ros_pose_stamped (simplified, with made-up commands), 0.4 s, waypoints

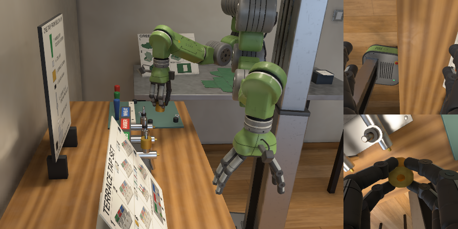R 376 61 175, 0 -1 -100, -29 -96 1, 7, tips 19 -10 145, 18 12 145, -18 15 146, -18 -16 146. L 115 596 188, 0 0 -100, 99 13 0, 126, tips 18 74 147, 18 -74 147, -18 -74 147, -18 74 147. Base. Camera 278 1280 648, 4 -92 -39, -100 -6 4
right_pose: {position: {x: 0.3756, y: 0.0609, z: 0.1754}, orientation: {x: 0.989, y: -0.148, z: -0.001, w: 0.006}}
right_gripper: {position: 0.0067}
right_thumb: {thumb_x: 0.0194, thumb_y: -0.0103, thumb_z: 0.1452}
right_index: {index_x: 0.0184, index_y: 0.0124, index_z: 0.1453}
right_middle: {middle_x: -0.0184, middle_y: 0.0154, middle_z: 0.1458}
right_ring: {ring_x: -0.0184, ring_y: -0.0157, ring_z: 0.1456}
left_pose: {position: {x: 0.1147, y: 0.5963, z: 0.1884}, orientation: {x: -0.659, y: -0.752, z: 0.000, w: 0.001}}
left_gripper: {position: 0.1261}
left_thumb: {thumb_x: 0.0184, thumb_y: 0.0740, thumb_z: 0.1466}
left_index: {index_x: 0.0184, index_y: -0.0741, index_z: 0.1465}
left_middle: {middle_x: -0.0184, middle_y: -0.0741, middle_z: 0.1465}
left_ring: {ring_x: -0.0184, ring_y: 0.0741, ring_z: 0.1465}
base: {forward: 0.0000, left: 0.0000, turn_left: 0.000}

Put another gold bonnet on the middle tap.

right_pose: {position: {x: 0.3913, y: 0.1244, z: 0.1950}, orientation: {x: 0.976, y: 0.218, z: -0.001, w: 0.002}}
right_gripper: {position: 0.0000}
right_thumb: {thumb_x: 0.0174, thumb_y: -0.0013, thumb_z: 0.1412}
right_index: {index_x: 0.0204, index_y: -0.0047, index_z: 0.1373}
right_middle: {middle_x: -0.0164, middle_y: -0.0066, middle_z: 0.1358}
right_ring: {ring_x: -0.0164, ring_y: 0.0063, ring_z: 0.1356}
left_pose: {position: {x: 0.1147, y: 0.5964, z: 0.1882}, orientation: {x: -0.659, y: -0.752, z: 0.000, w: 0.000}}
base: {forward: 0.0001, left: 0.0001, turn_left: 0.000}
